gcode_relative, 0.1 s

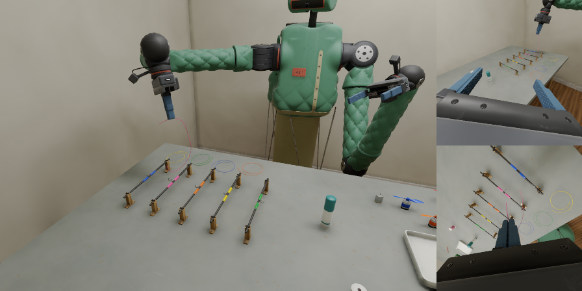R 799 -478 1040, 20 22 -96, -72 -63 -29, 1. L 627 136 1073, 62 -76 -21, -77 -54 -34, 110. Camera 1506 -152 1304, -87 -21 -44, -22 97 -2

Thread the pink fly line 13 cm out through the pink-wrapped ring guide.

T1 G91 G1 X0.9 Y-6.9 Z-6.2 A0.3 B-0.1 C4.1 S4.1
